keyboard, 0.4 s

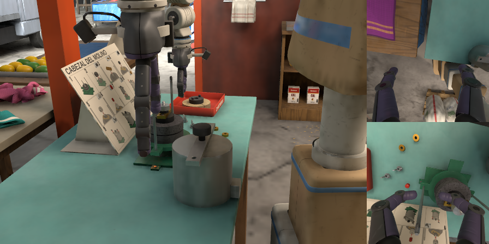R -14 365 1190, 0 100 0, -8 0 -100, 40, tips 0 -29 130, 0 28 131. L -51 193 509, 0 100 0, 3 0 100, 126, tips 0 75 146, 0 -74 147. Base. Camera 522, -1 36 93, 100 3 0

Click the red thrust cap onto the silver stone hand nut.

R> a17 f26 w52 q45 x1
